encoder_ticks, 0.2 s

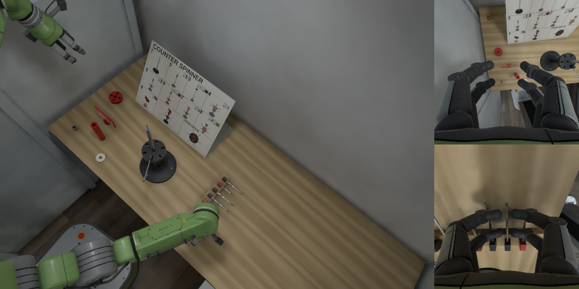R joints 34 0 42 44 149 106 -60, 452 -431 843, 1 5 -100, -99 13 0, 12, tips 18 -14 130, 18 14 131, -18 14 130, -18 -14 130. L joints 0 13 82 36 128 144 -159, 623 177 1236, 33 -8 -94, -26 -97 0, 44, tips 18 30 147, 18 -30 146, -18 -30 146, -18 30 146. Torso joints 832. Base. Camera 299 -499 1938, 40 17 -90, 54 -84 8
2431,2047,2530,2550,3744,3253,1367,12,18,-14,130,18,14,131,-18,14,130,-18,-14,130,2050,2195,2978,2454,3508,3687,234,44,18,30,147,18,-30,146,-18,-30,146,-18,30,146,832,0,0,2048

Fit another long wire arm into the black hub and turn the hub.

2431,2045,2529,2552,3745,3251,1370,9,18,-11,130,18,11,131,-18,12,131,-18,-11,130,2050,2196,2977,2453,3508,3687,234,44,18,30,146,18,-30,146,-18,-30,147,-18,30,147,832,0,0,2048
